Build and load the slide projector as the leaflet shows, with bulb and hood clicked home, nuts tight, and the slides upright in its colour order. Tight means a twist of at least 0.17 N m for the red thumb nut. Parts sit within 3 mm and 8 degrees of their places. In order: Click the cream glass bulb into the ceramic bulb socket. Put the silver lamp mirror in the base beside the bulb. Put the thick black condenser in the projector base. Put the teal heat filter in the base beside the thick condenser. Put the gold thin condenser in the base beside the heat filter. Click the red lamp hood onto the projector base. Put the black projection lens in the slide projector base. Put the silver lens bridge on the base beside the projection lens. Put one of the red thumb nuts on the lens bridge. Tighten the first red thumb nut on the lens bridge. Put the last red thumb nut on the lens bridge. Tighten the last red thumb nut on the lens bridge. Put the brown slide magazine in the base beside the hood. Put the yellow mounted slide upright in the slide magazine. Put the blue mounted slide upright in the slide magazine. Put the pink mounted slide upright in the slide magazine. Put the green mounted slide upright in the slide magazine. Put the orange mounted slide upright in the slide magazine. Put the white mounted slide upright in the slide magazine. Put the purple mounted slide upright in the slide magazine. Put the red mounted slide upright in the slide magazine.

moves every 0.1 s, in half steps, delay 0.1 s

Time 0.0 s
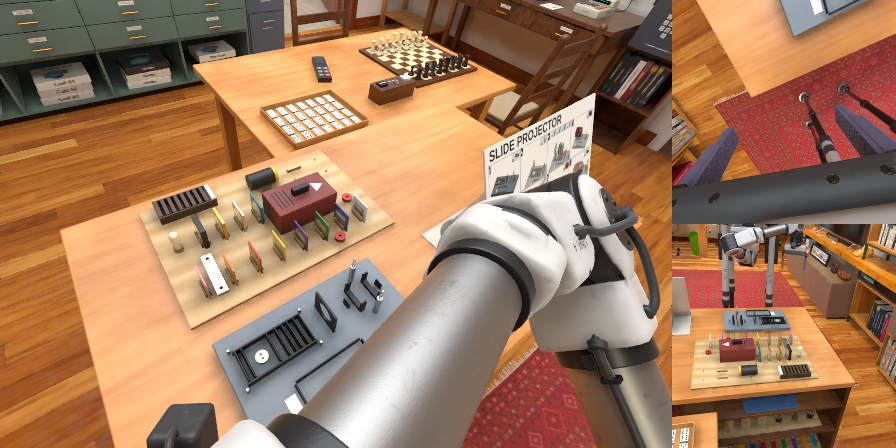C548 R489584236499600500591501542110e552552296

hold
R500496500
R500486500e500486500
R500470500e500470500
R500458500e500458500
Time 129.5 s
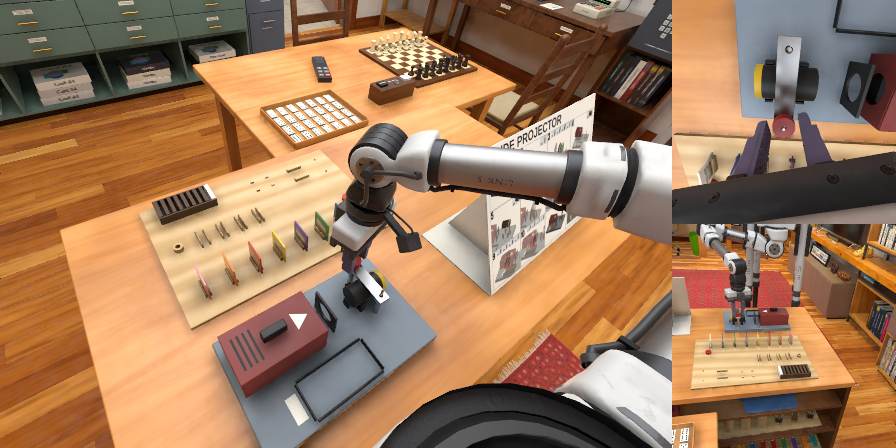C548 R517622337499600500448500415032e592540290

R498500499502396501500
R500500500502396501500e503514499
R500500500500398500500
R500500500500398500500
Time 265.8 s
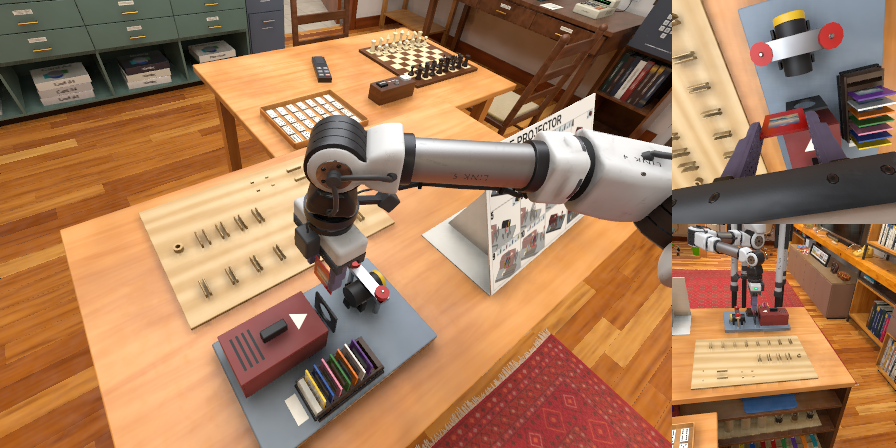C548 R505613322500600501558501418049e593549307

R565502419
R552508421
R541516429
R529528448
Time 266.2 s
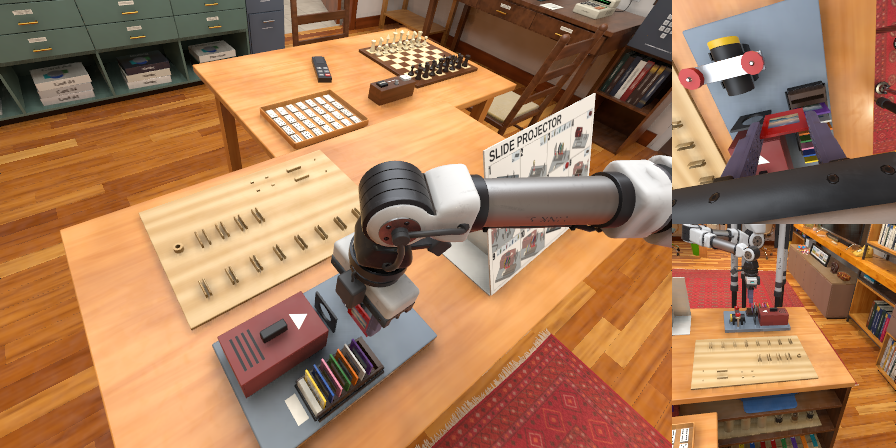C548 R518614305500600501558501418049e607547300

R517534466
R508532484
R503526495
R500514500
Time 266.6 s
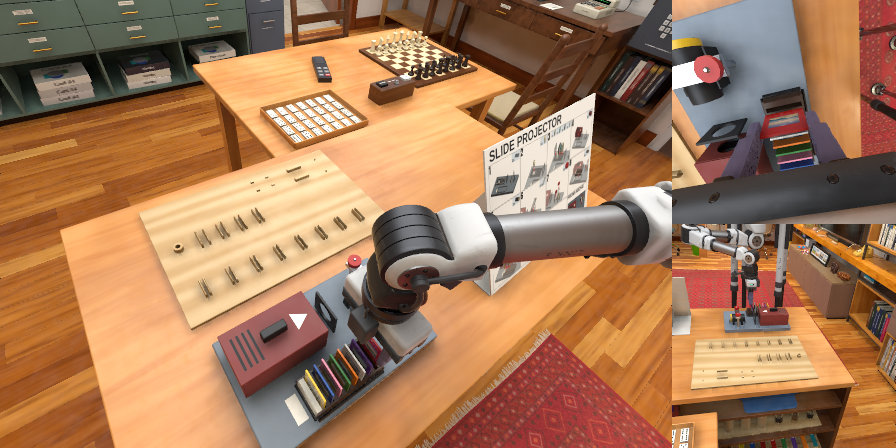C548 R522621299500600501558500418049e612550297

hold
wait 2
R500502500
R500506500499498502500
R500510500
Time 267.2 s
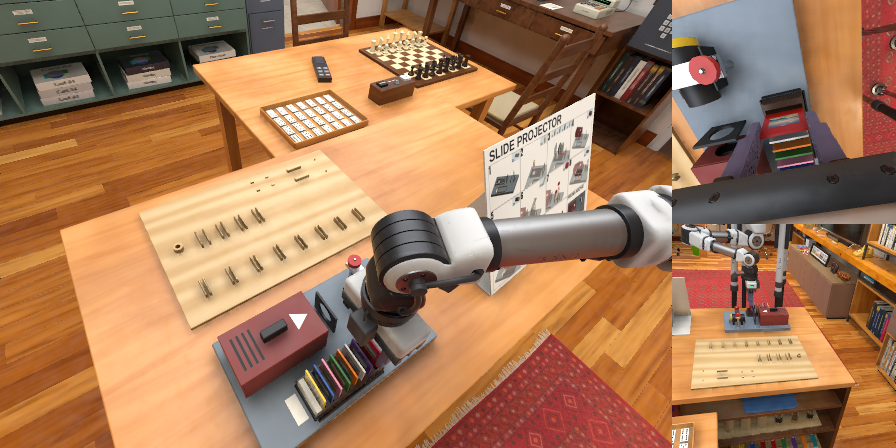C548 R522622299500600501558500418049e611551297

R500512500499500502500
R500512500
R500510500
R500510500
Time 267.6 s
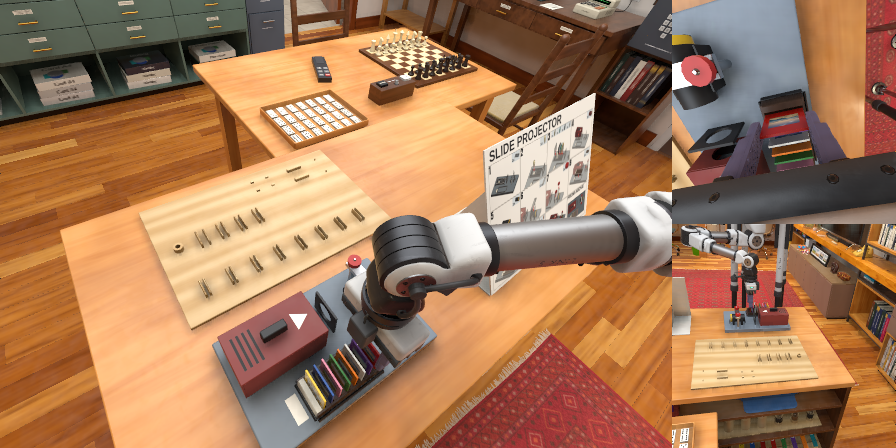C548 R522624299499600500558500419049e612552297

R498512499
R498512499
R499512497
R499510497
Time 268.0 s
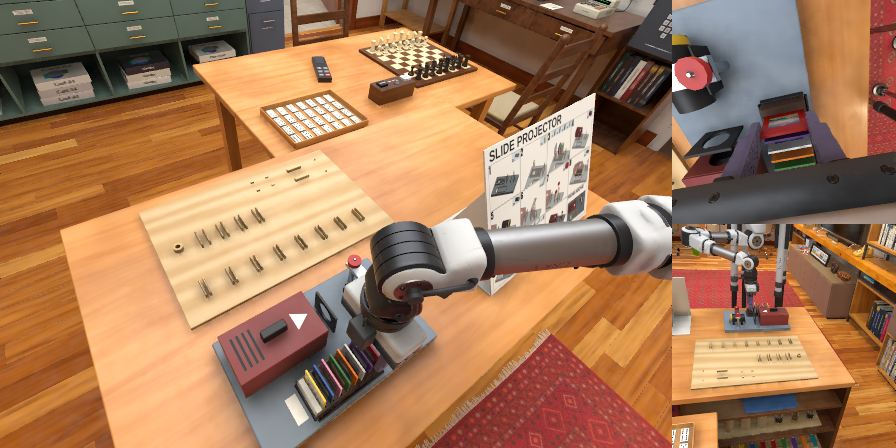C548 R522627299500600500558500419049e612553298

R498510499
R498508499
hold
R498502499499500502515
